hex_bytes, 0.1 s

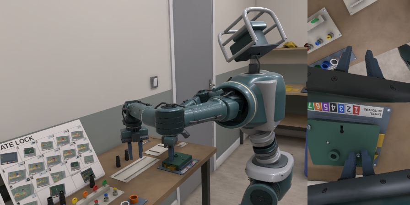R 60 553 1240, -1 100 -1, -28 -1 -96, 14. L -101 448 1045, 0 100 1, 97 0 26, 30. Base. Camera 595, -1 21 98, 100 5 0

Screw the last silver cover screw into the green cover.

7FF80080080280D52CE08800800800800800800B91800800800
